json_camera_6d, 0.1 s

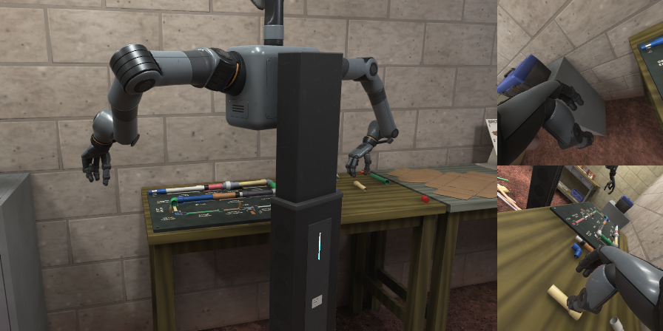R 499 34 1897, 0 98 21, -92 8 -37, 50, tips 17 13 123, 27 80 125, 6 80 125, -13 40 67. L -488 44 1381, -1 98 22, 73 16 -66, 56, tips 16 -11 123, 27 -83 124, 6 -83 124, -13 -40 67. Base. Camera 543, 0 -97 -23
{"right": {"position": [0.499, 0.034, 1.897], "rotation": [0.382, 0.195, -0.903, -0.924, 0.080, -0.373], "gripper": 0.050, "thumb": [0.017, 0.013, 0.123], "index": [0.027, 0.080, 0.125], "middle": [0.006, 0.080, 0.125], "ring": [-0.013, 0.040, 0.067]}, "left": {"position": [-0.488, 0.044, 1.381], "rotation": [0.678, -0.154, 0.718, 0.735, 0.157, -0.660], "gripper": 0.056, "thumb": [0.016, -0.011, 0.123], "index": [0.027, -0.083, 0.124], "middle": [0.006, -0.083, 0.124], "ring": [-0.013, -0.040, 0.067]}, "base": [0.000, 0.000, 0.000]}

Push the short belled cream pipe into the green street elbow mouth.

{"right": {"position": [0.509, 0.036, 1.902], "rotation": [0.275, 0.208, -0.939, -0.961, 0.055, -0.269], "gripper": 0.050, "thumb": [0.017, 0.013, 0.123], "index": [0.026, 0.080, 0.125], "middle": [0.006, 0.080, 0.125], "ring": [-0.013, 0.041, 0.066]}, "left": {"position": [-0.488, 0.044, 1.381], "rotation": [0.678, -0.154, 0.719, 0.735, 0.157, -0.660], "gripper": 0.056, "thumb": [0.016, -0.011, 0.123], "index": [0.027, -0.083, 0.124], "middle": [0.006, -0.084, 0.124], "ring": [-0.013, -0.040, 0.067]}, "base": [0.000, 0.000, 0.000]}
